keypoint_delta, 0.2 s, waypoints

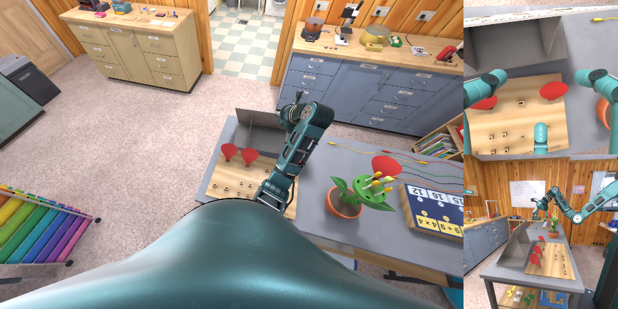R 244 533 450, 28 91 32, 65 7 -76, 90, tips 0 -53 152, 46 27 152, -47 27 152. Base. Camera 819, 0 85 53, 100 0 0

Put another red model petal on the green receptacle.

R460517510482506493514494512t500500500i500500500m500500500 B500500500
